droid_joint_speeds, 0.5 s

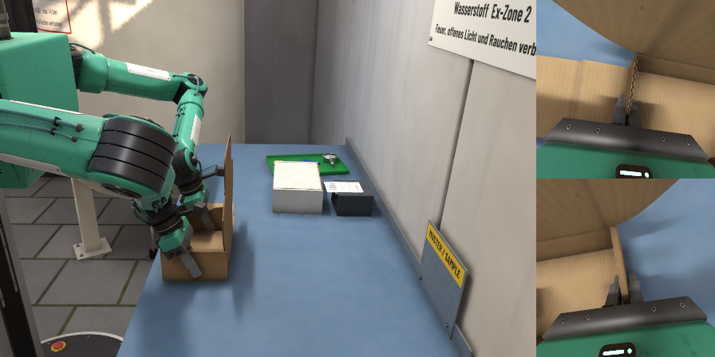R joints 90 24 -130 121 -139 70 -63, 473 -109 33, 44 -6 -90, -1 -100 6, 13. L joints 72 37 -109 119 39 -74 96, 482 125 18, 37 0 -93, 0 -100 0, 3. Torso joints 682. Base. Camera 620 -968 647, 2 92 -40, 100 -2 2

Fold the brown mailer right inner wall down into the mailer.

[-0.02, -0.01, -0.01, -0.01, -0.03, 0.01, 0.01, 0.74, 0.00, 0.00, 0.00, 0.00, 0.00, 0.00, 0.00, 0.84, -0.001, 0.000, 0.000, 0.002]
